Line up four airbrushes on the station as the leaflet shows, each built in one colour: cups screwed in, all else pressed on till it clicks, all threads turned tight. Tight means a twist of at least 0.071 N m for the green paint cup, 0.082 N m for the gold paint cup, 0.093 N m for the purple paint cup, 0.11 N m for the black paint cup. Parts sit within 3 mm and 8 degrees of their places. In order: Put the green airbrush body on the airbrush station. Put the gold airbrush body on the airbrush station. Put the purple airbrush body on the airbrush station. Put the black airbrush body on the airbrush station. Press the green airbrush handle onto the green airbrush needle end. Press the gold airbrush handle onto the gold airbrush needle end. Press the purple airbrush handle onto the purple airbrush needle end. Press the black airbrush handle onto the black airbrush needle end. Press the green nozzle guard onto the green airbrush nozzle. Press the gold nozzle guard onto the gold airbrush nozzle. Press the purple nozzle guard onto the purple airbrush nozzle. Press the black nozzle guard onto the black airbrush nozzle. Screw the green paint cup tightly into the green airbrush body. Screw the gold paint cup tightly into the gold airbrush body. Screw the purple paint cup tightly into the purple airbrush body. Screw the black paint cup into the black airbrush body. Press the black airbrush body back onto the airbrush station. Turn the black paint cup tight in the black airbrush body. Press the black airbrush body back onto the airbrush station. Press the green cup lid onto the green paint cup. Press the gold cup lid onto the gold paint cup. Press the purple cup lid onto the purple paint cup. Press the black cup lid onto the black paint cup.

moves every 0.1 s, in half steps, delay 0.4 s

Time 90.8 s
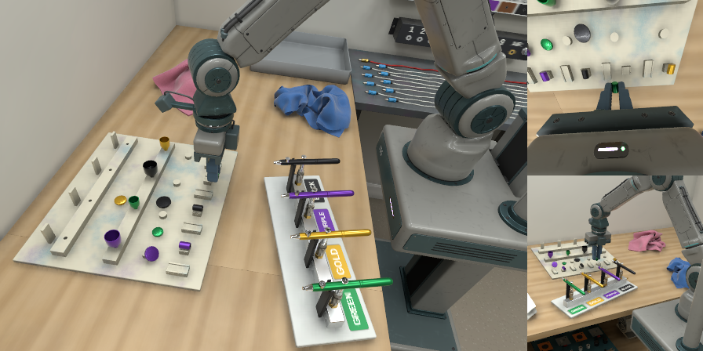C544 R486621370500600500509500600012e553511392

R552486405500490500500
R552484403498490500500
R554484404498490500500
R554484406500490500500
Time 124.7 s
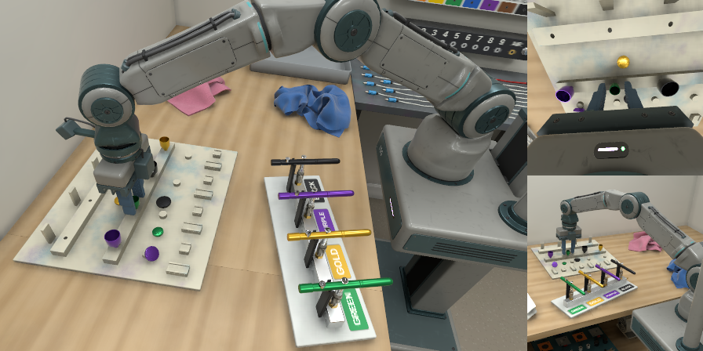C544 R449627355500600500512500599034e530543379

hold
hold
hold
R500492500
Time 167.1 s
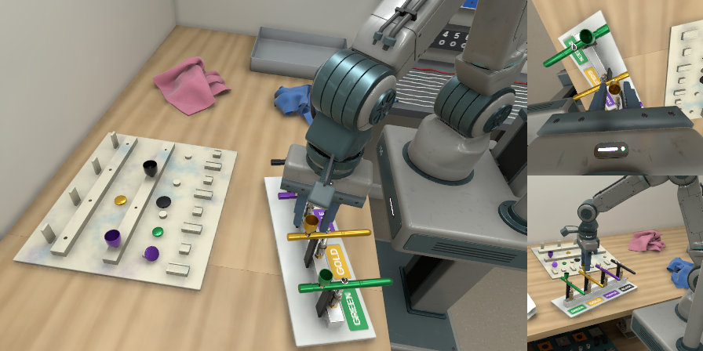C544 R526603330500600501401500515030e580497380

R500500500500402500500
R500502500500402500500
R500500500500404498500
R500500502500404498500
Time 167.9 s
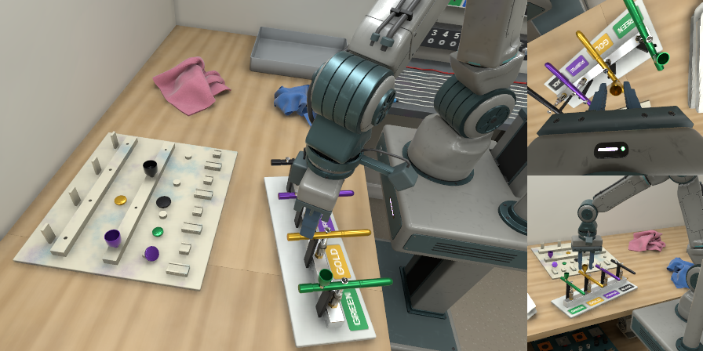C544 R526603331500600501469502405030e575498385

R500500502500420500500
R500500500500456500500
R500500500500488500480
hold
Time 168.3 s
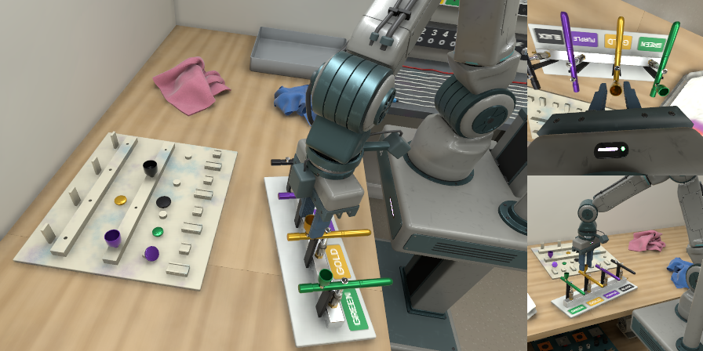C544 R526603331500600502529502404030e572499389

hold
hold
R500500502500518500500
R500500502500554500500
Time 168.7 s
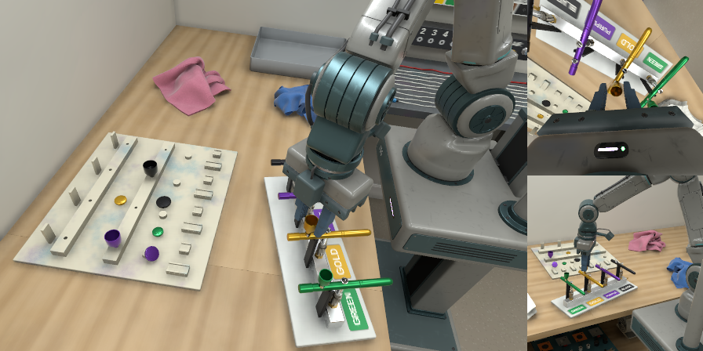C544 R526603331500600502568502427023e571499391

R500500502500584500500
R500500502500598500500
R500500502502600500500
R500500502502600500500
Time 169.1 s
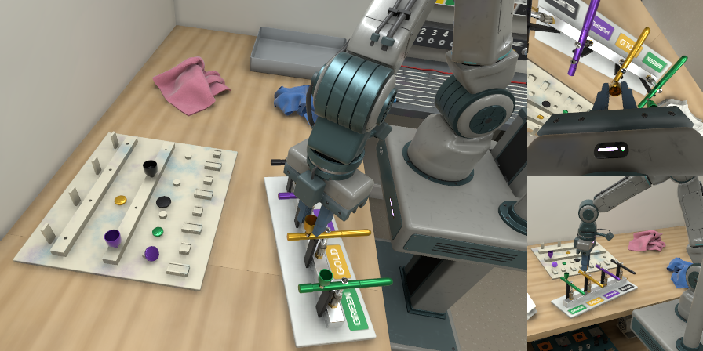C544 R526603330500600502565501424021e571499390

R499500504502598502500
R499500504500598502500
R500500502500600500500
R500498502500600500500
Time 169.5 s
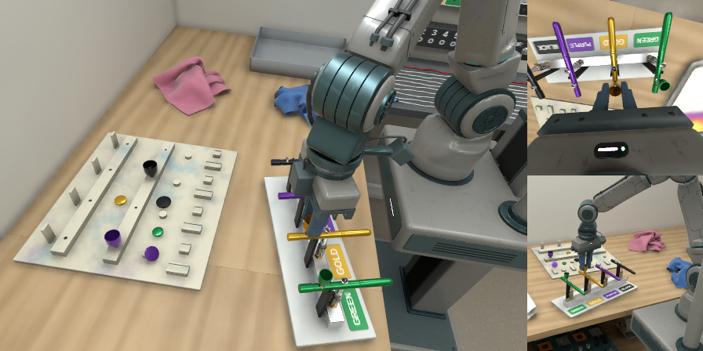C544 R526603330501600501507501400021e573498387

R499498504500598500500
R500498502500598500500
R500498502500600500500
R500498502500600500500
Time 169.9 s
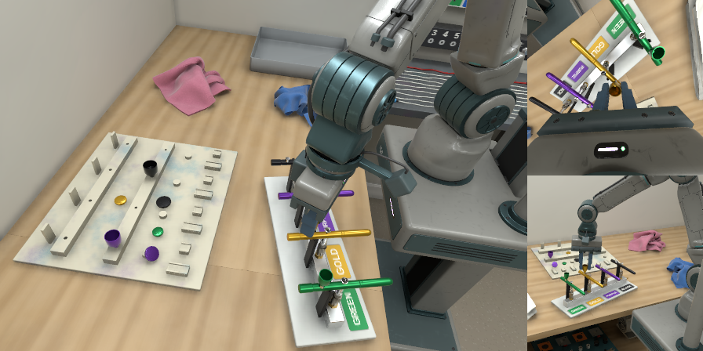C544 R526603330500600501441501419021e576498385

R499498504500598500500
R500498502500598502500
R500498502502598502500
R502498502500600500500
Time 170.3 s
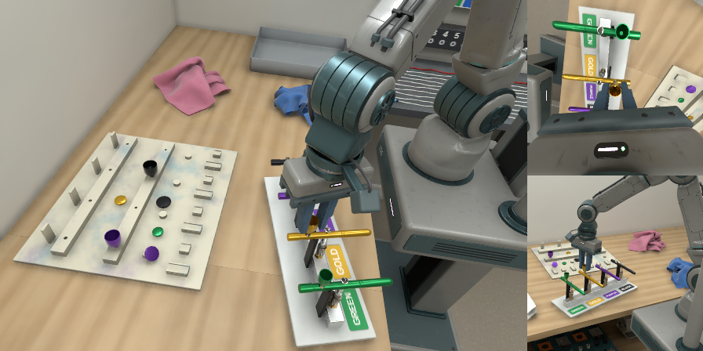C544 R526603330500600500403500476021e578497382

R502498502500600500500
R502498502500598500500
R502498502500598500500
R502498500500598502500
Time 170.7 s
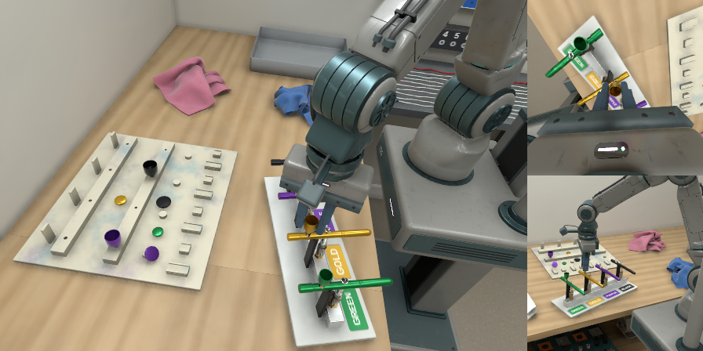C544 R526603330499600500410499544021e581497380

R502498500500598502500
R502498500500598502500
R502498500500598500500
R502498500500598500500
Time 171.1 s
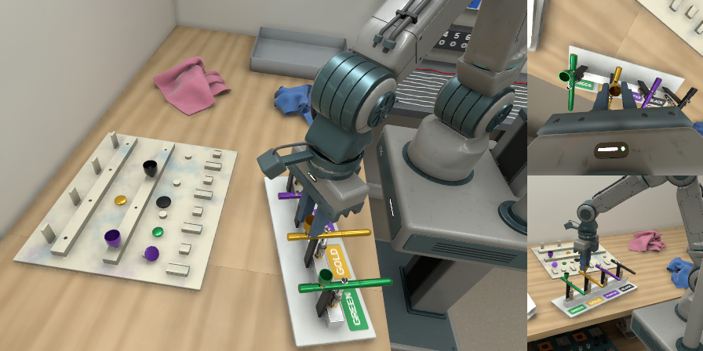C544 R526603330499600501460499592021e582497377

R500498500500596500500
R500498498500596502500
R500498498500598502500
R500498498498598502500
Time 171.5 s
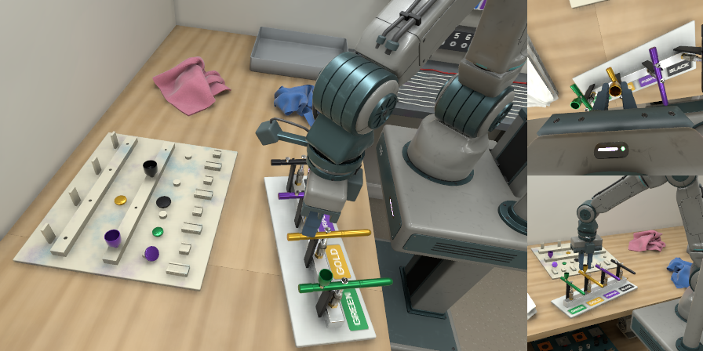C544 R526603330499600502529499596021e584497375

R500498498498598502500
R500498498500596502500
R500498498500596502500
R500498498500598502500
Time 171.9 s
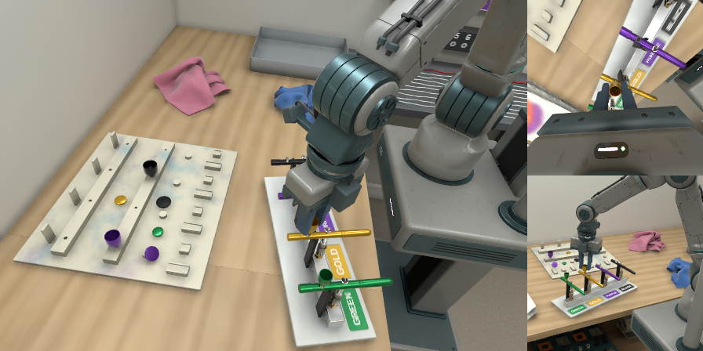C544 R526603330499600503584499555021e586497373

R498498498500598502500
R498498498500598502500
R498498498500596502510
R498498500500572502509
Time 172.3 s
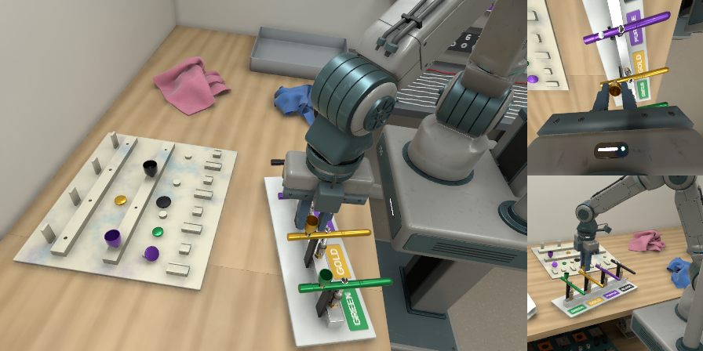C544 R526603330500600503599500488021e587497370

R500498502500536502500
hold
hold
hold
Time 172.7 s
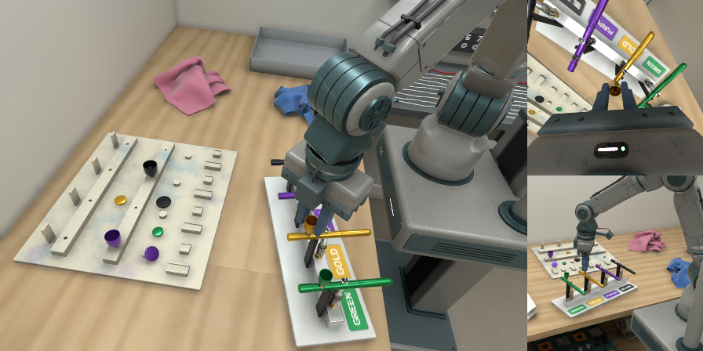C544 R526603330501600502568501427031e589498367

hold
hold
R500500500
hold
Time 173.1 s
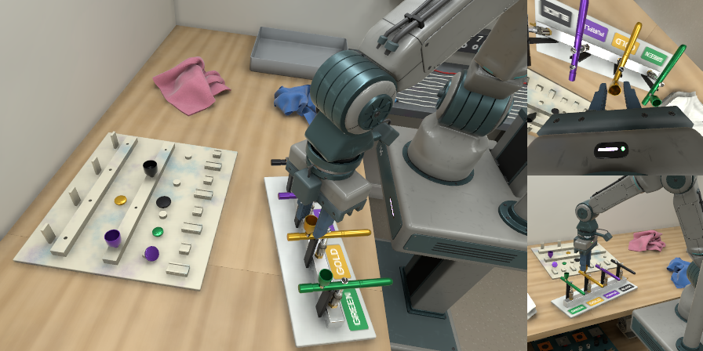C544 R526603330501600502556501417030e591498365

hold
R500500500500492500500
R500500500500458498500
R500500500500422498500
R500500502500406498500
R502500502498404500500
R500500500498402500500
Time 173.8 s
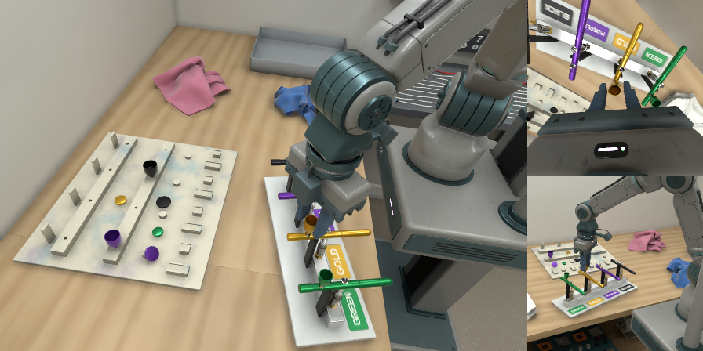C544 R526603330501600502560501420030e591498365

R500500500500402498500
R500500500500404498500
R500500500498404498500
R500500500498402498500
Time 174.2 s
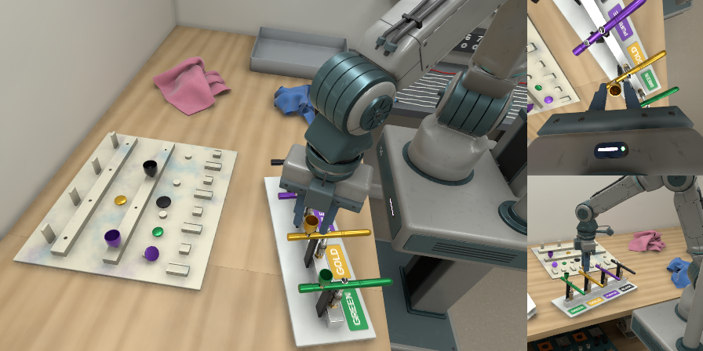C544 R526603330501600502594500466030e589497368

R500500500500402498500
R500500500500402500500
R500500500500404500500
R500500502500404498500
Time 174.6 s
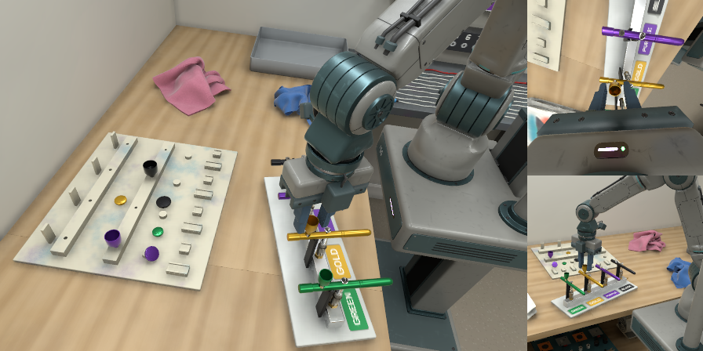C544 R526603330501600502591499542030e587497371

R500500500500404498500
R500500500498402498500
R502498500498402498500
R500500500500402500500
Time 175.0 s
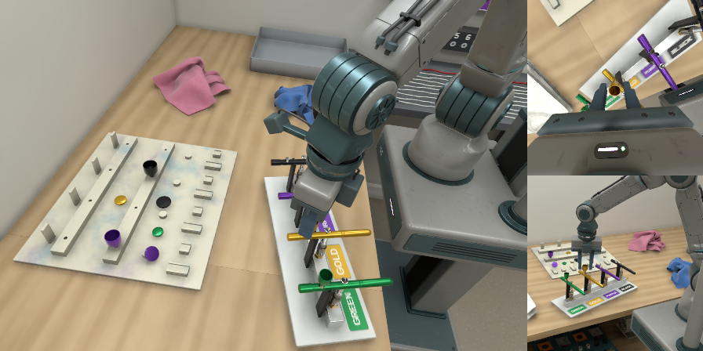C544 R526603330500600502542498591030e585497373

R500500500500404500500
R500500500500404498500
R500500500500402498500
R500500500498402500500
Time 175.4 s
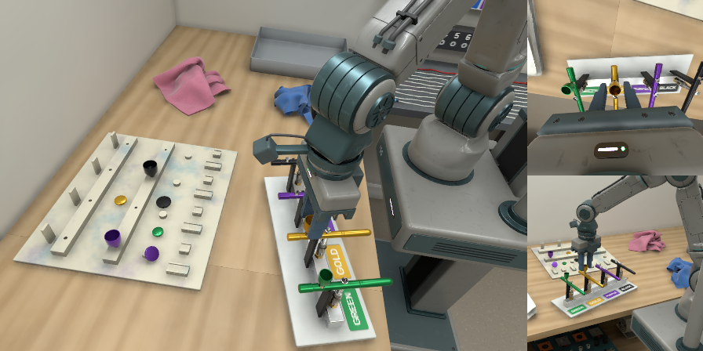C544 R526603330500600502473499596030e583497376

R500500500498402500500
R500500502500404500500
R500500500500404498500
R500500500500402498500
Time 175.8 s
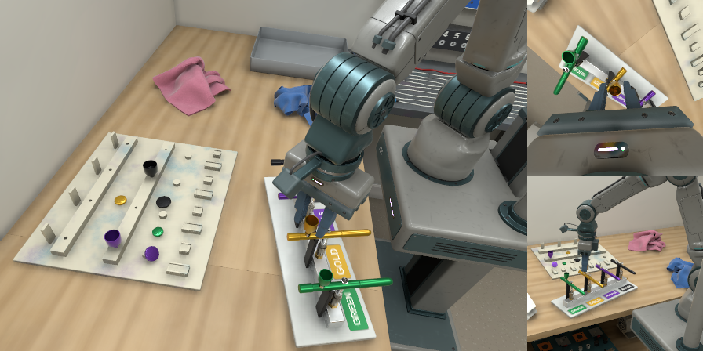C544 R526603330500600502418499557030e581497378

R500500500500402500500
R500500500500404500500
R502500500500404500500
R500500502500402500500
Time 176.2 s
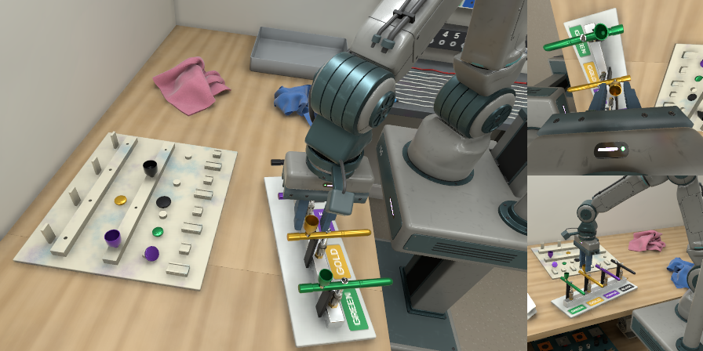C544 R526603330501600501400501491030e579497381

R500500502500402498500
R500500500500404498500
R500500500500404500500
R500500500500402500500
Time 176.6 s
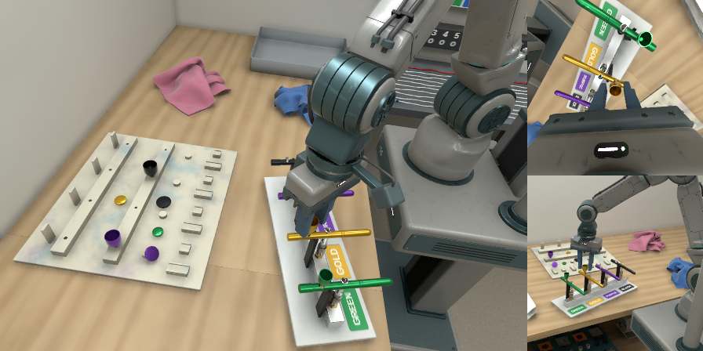C544 R526603330500600501430501429030e577497383

R500500500500402500500
R500500500498404498500
R502500500500404498500
R500500500500418500500
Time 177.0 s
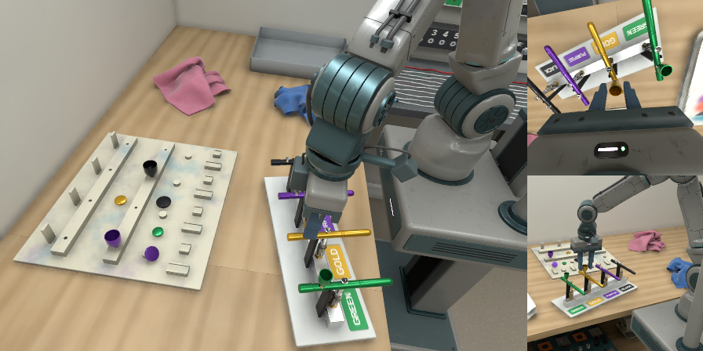C544 R526603330500600502492502400030e574498386

R500500500500452500500
R500500500500484500480
hold
R500500500
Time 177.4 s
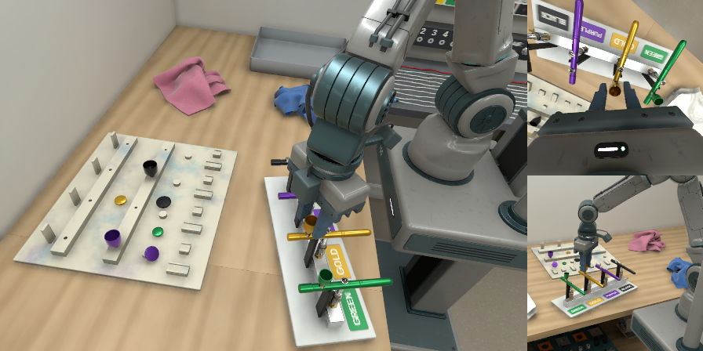C544 R526603330500600502558502418030e571499390

hold
R500500500500514500500
R500500500500550500500
R500500500500582500500
R500500500500594502500
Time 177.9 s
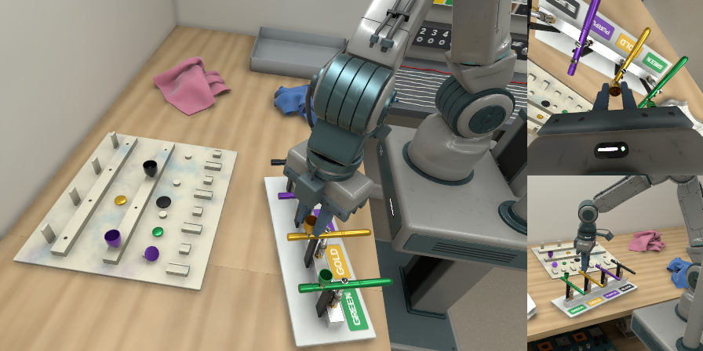C544 R526603330500600502568502427021e570500391

R500500500500596502500
R500500500500596502500
R498500500500596502500
R498500502500596502500
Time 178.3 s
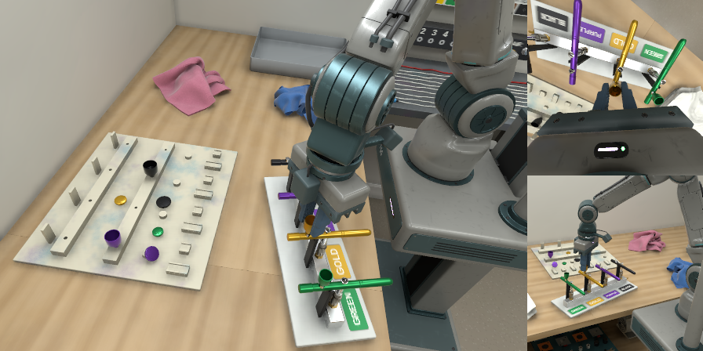C544 R526603330500600502542502409021e571499389

R500500502500598500500
R500500502500598500500
R500500502500596502500
R500500502500596502500
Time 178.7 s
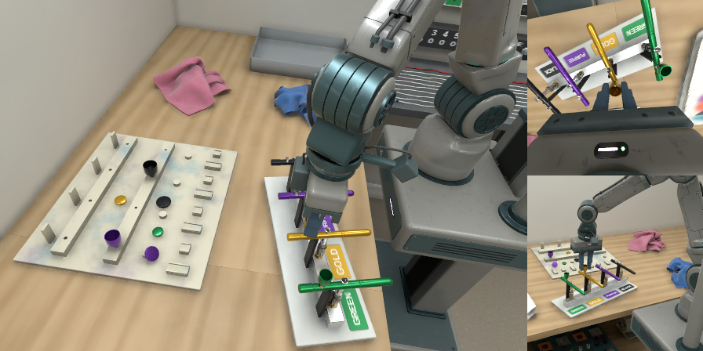C544 R526603330500600501474501403021e574498386

R500500502500596500500
R500500502500596500500
R500500502500596500500
R500500502500598500500
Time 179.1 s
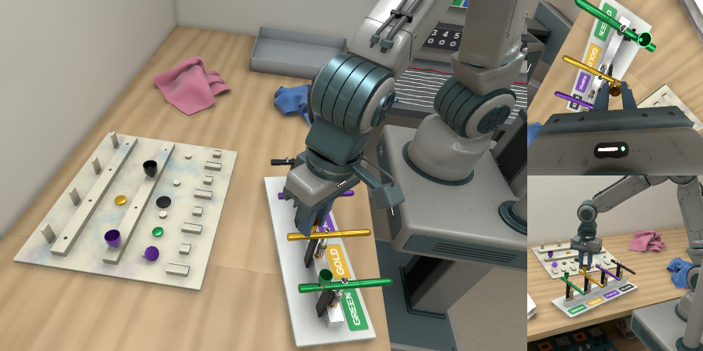C544 R526604330500600501423501436021e577497384

R500500502500598502500
R502500502500596502500
R502500502500596502500
R502500502500596500500
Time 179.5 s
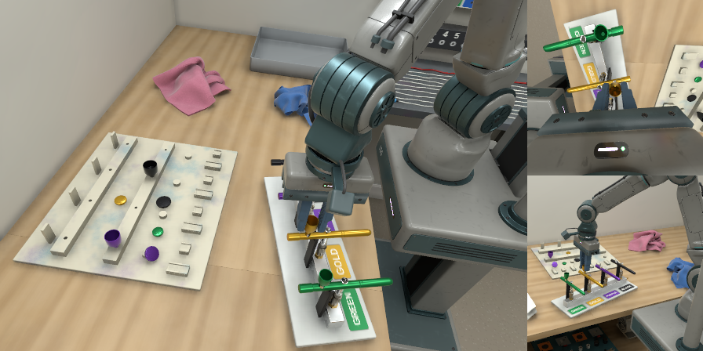C544 R526604330500600501400500508021e579497381

R502500502500596500500
R502500500500596500500
R502500500500596500500
R502500500500596500500
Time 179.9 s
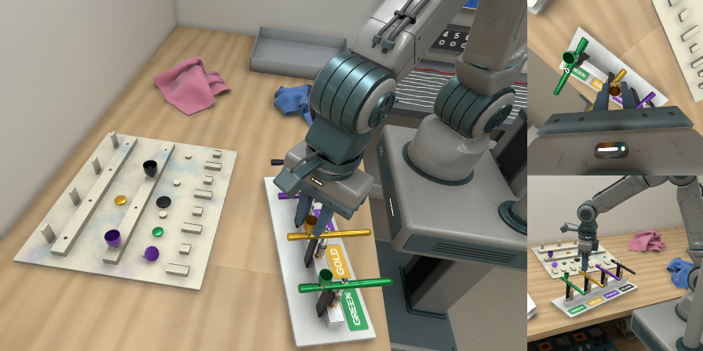C544 R526604330499600500429499570021e581497379

R502500500500596502500
R502498500500596502500
R502498500500598500500
R500498500500598500500
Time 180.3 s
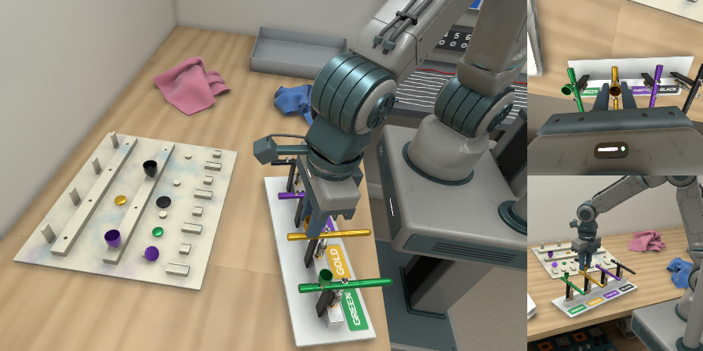C544 R526604330499600501481499598021e583497377

R500498500500596502500
R500498498500596502500
R500498498500596502500
R500498498500596502500
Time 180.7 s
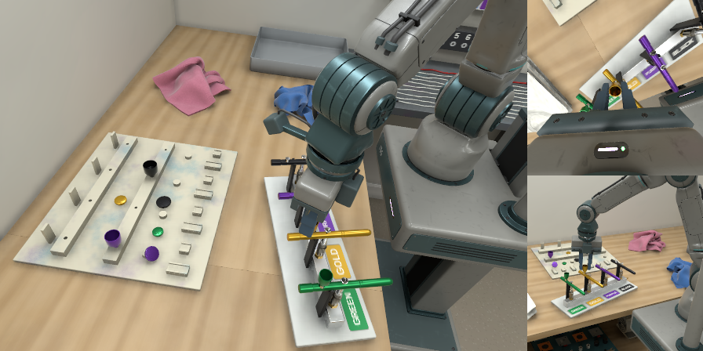C544 R526604330499600501556499583021e585497374

R500498500498596502500
R500498500498596502500
R500498498500596502500
R500498500500598502500
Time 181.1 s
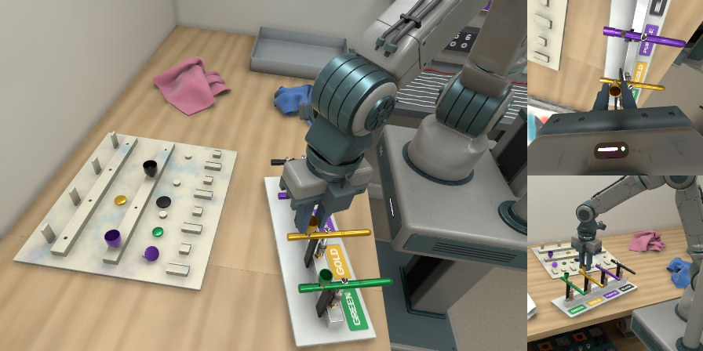C544 R526604330500600502596500528021e586497372

R498498500500588502500
R498498500500568502500
R498498500500546502500
R500498500500528502500
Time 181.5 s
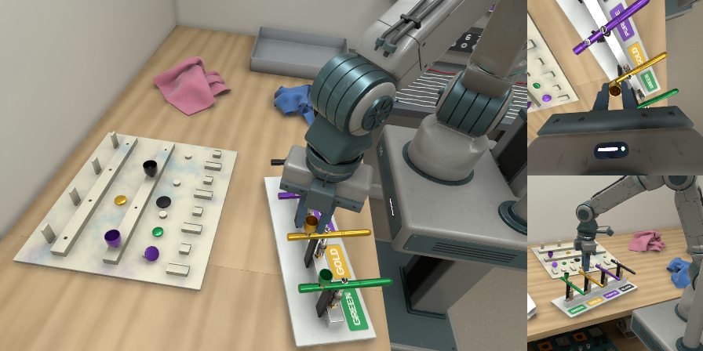C544 R526604330501600502592500461021e588497369

R500498500500516502500
hold
hold
hold
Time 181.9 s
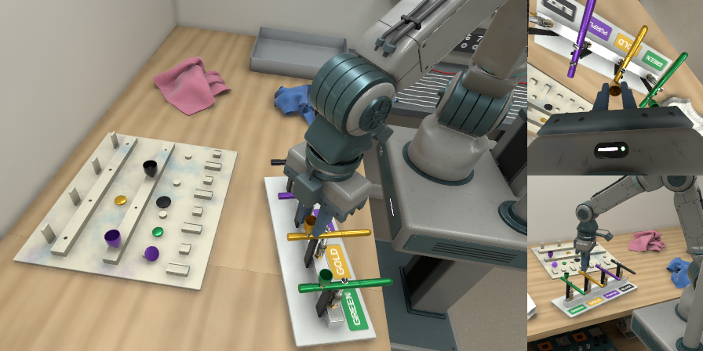C544 R526604330501600502561501421021e589497367

Re506502491
hold
hold
hold
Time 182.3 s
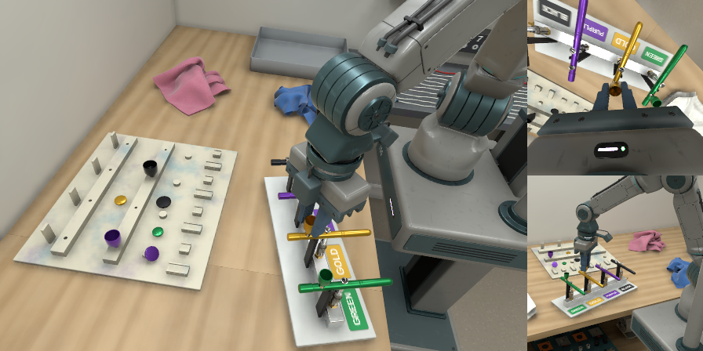C544 R526604330500600501556501417021e591498365

hold
R500498502500500500510
R500498502500500500509
hold
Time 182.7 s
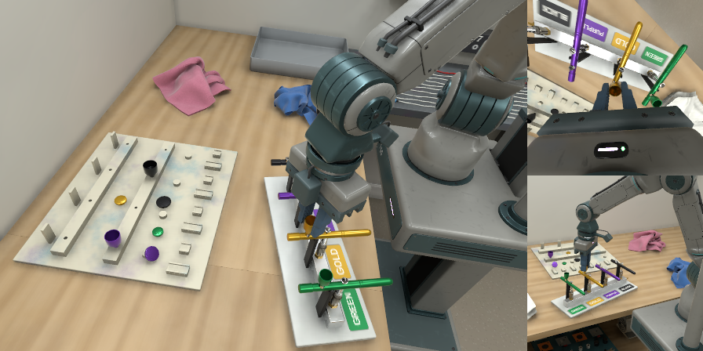C544 R526604330501600501556501417021e592498364

R500500500
hold
hold
R500500500500488500500
R500500500500454500500
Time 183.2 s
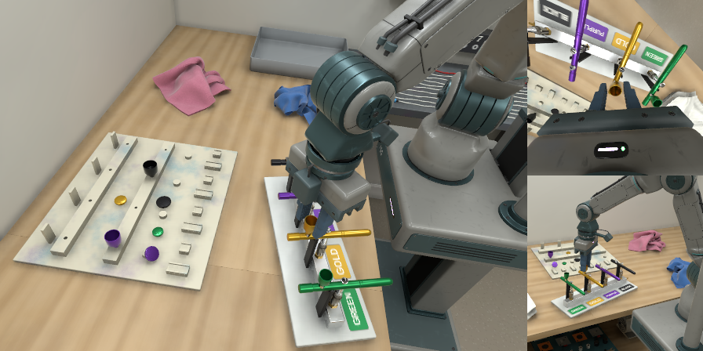C544 R526603330501600501556501417030e592498364

R500500500500422500500
R500500502500406500500
R500500500500402498500
R500500500500402498500
R500500500500404500500
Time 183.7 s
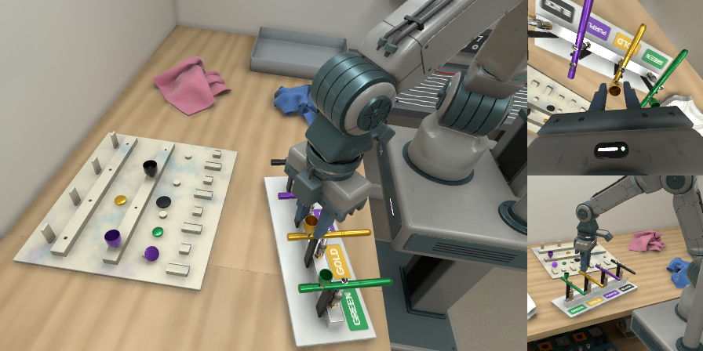C544 R526604330500600501566501425030e592498364

R502498500500418500500
R500498500500454500500
R500500500500484498480
hold
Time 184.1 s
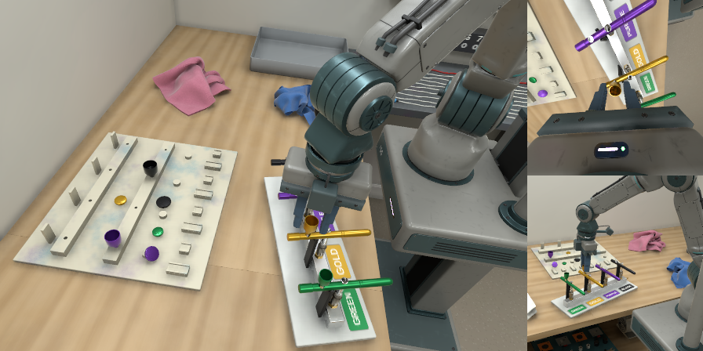C544 R526604330500600502599500485030e589497368

hold
R500500502500502500500
R500500502500516500500
R500500502500550500500
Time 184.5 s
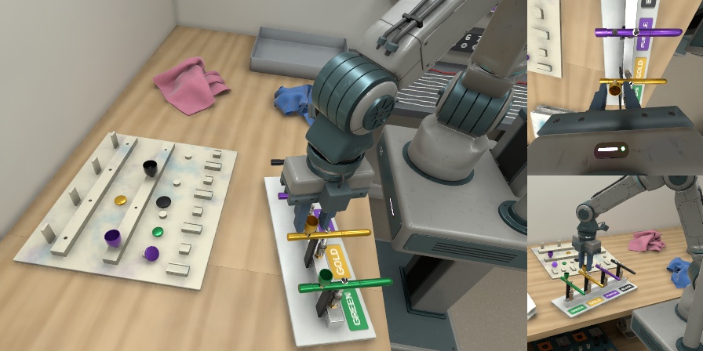C544 R526603330500600502597500523021e588497369

R502500500500580500500
R500500500500592502500
R500500500500594502500
R500500500500594502500
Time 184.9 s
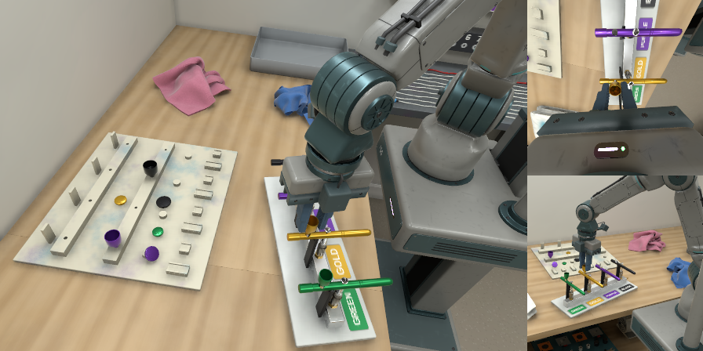C544 R526603330500600502598499522021e588497369

R500500500500588502500
R500500500500568502500
R500500500500546500500
R500500500500528500500
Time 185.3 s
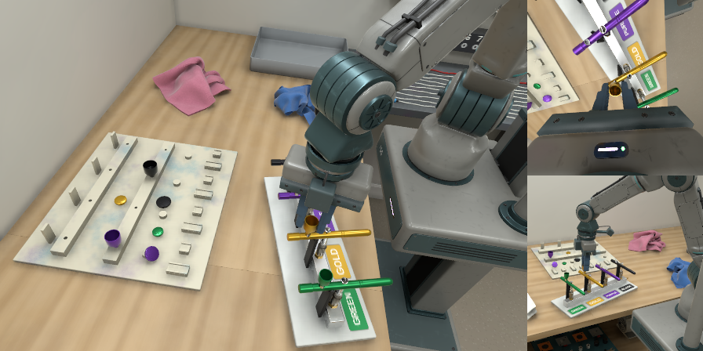C544 R526604330501600501592500460022e590497367

R498500500500514500500
R498500500500506500500
hold
hold
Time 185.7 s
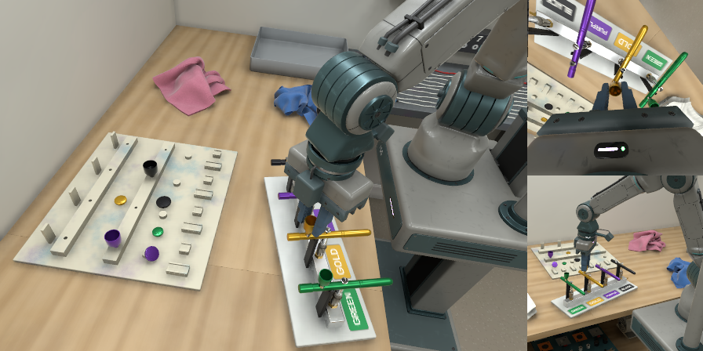C544 R526604330500600501561501421021e592498365

R500500502500500502513
hold
hold
hold
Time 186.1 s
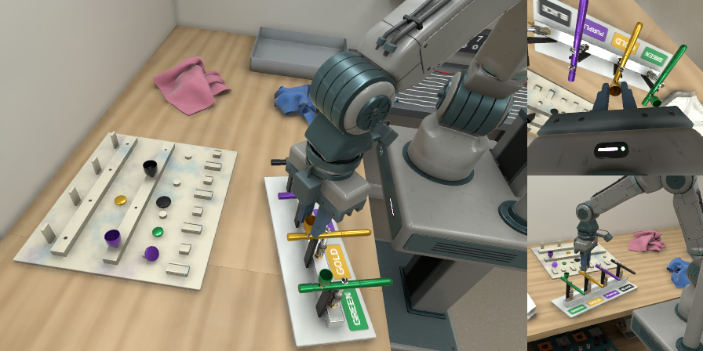C544 R526604330501600501556500417021e592498365

R500496498
R500488500e509500497
R494478501500494500500
R480472501500482500500
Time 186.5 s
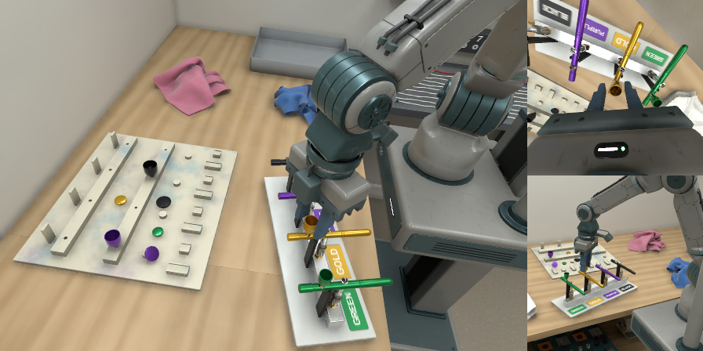C544 R526604330500600501556501417034e592498365

R455474501500464500506
R429486500500440500500
R409496501500422500500
R396502503500412500500
